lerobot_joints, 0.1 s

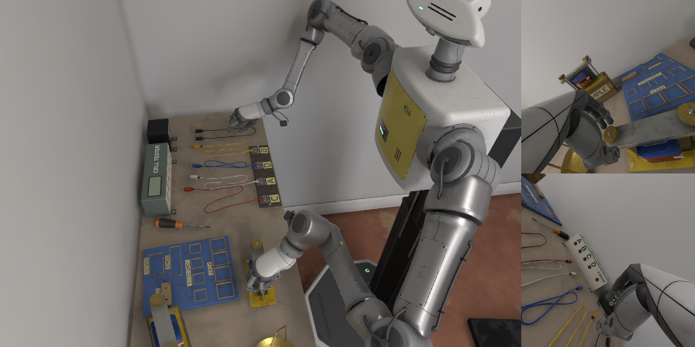R joints 31 89 -88 110 -52 -43 121, 522 -460 133, 48 -24 -84, 86 31 41, 22, tips 14 24 134, 17 77 135, 7 47 80, -11 43 71. L joints 35 52 -76 130 6 -94 105, 504 203 116, 5 2 -100, -94 -34 -5, 40, tips 14 -22 134, 25 -79 135, 7 -79 135, -11 -44 72. Torso joints 917. Base. Camera 591 752 1109, -10 -70 -71, -99 14 0
{"right_j1.pos": 31.2, "right_j2.pos": 88.5, "right_j3.pos": -88.3, "right_j4.pos": 109.7, "right_j5.pos": -52.0, "right_j6.pos": -43.0, "right_j7.pos": 120.8, "right_grip.pos": 21, "right_thumb_x.pos": 14.2, "right_thumb_y.pos": 23.8, "right_thumb_z.pos": 134.2, "right_index_x.pos": 16.7, "right_index_y.pos": 77.2, "right_index_z.pos": 135.2, "right_middle_x.pos": 7.0, "right_middle_y.pos": 46.6, "right_middle_z.pos": 80.3, "right_ring_x.pos": -10.7, "right_ring_y.pos": 43.2, "right_ring_z.pos": 70.9, "left_j1.pos": 35.0, "left_j2.pos": 51.8, "left_j3.pos": -75.7, "left_j4.pos": 129.9, "left_j5.pos": 5.9, "left_j6.pos": -94.4, "left_j7.pos": 104.7, "left_grip.pos": 39, "left_thumb_x.pos": 14.0, "left_thumb_y.pos": -22.3, "left_thumb_z.pos": 133.8, "left_index_x.pos": 25.2, "left_index_y.pos": -78.5, "left_index_z.pos": 135.2, "left_middle_x.pos": 6.8, "left_middle_y.pos": -79.1, "left_middle_z.pos": 135.1, "left_ring_x.pos": -10.8, "left_ring_y.pos": -43.6, "left_ring_z.pos": 71.6, "t1.pos": 916.9, "forward.pos": 0.0, "left.pos": 0.0, "turn_left.pos": 0.0}

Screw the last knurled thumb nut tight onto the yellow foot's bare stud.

{"right_j1.pos": 31.2, "right_j2.pos": 88.5, "right_j3.pos": -88.3, "right_j4.pos": 109.7, "right_j5.pos": -52.0, "right_j6.pos": -43.0, "right_j7.pos": 120.8, "right_grip.pos": 21, "right_thumb_x.pos": 14.5, "right_thumb_y.pos": 23.8, "right_thumb_z.pos": 134.2, "right_index_x.pos": 16.7, "right_index_y.pos": 77.2, "right_index_z.pos": 135.2, "right_middle_x.pos": 6.9, "right_middle_y.pos": 46.6, "right_middle_z.pos": 79.9, "right_ring_x.pos": -10.7, "right_ring_y.pos": 43.2, "right_ring_z.pos": 71.0, "left_j1.pos": 35.0, "left_j2.pos": 51.9, "left_j3.pos": -75.7, "left_j4.pos": 129.9, "left_j5.pos": 5.9, "left_j6.pos": -94.4, "left_j7.pos": 104.7, "left_grip.pos": 37, "left_thumb_x.pos": 13.9, "left_thumb_y.pos": -24.1, "left_thumb_z.pos": 133.8, "left_index_x.pos": 25.2, "left_index_y.pos": -76.7, "left_index_z.pos": 135.2, "left_middle_x.pos": 6.8, "left_middle_y.pos": -77.3, "left_middle_z.pos": 135.1, "left_ring_x.pos": -10.8, "left_ring_y.pos": -42.9, "left_ring_z.pos": 71.9, "t1.pos": 916.9, "forward.pos": 0.0, "left.pos": 0.0, "turn_left.pos": 0.0}
